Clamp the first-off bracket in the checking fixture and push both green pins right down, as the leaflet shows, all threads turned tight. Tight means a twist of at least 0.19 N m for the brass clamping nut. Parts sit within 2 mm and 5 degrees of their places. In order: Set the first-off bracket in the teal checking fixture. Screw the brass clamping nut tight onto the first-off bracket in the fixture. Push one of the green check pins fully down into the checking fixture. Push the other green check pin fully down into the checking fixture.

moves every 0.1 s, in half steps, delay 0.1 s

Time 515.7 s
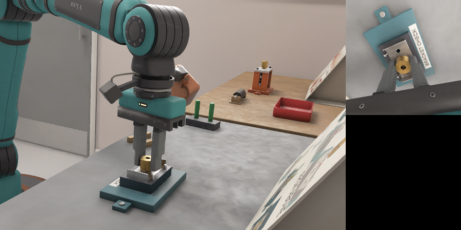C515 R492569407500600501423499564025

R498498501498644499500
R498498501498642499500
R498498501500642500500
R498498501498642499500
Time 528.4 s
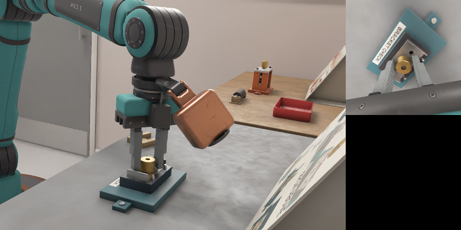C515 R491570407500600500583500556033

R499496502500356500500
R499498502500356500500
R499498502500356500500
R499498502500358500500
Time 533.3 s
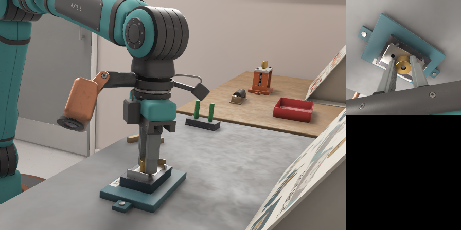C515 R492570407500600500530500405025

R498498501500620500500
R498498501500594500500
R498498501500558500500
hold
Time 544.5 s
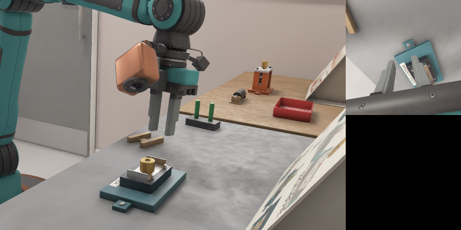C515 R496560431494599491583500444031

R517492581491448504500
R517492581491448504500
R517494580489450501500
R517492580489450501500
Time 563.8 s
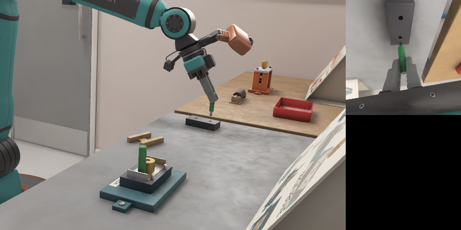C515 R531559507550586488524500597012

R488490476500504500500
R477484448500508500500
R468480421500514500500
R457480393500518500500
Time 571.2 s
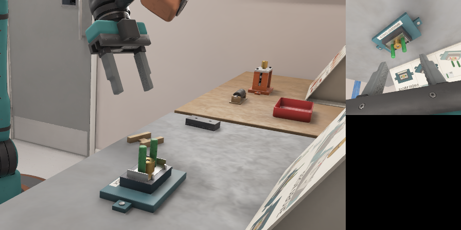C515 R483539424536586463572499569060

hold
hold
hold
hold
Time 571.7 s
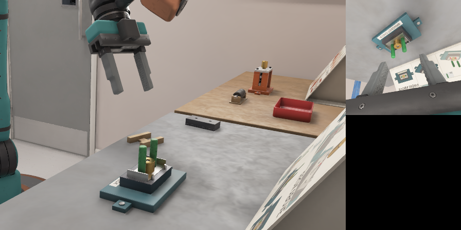C515 R483539424536586463572499569060

done
